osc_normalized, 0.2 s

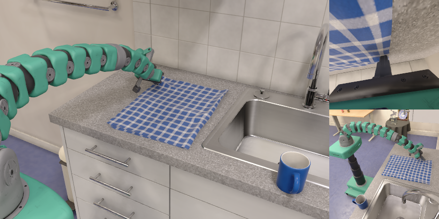R 938 102 19, 72 8 -69, -11 99 0, 0. Camera -257 -625 713, 74 43 -51, 49 -87 -1

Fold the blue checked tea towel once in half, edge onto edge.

[-0.046, -0.004, 0.125, 0.000, 0.000, 0.000, 1.00]
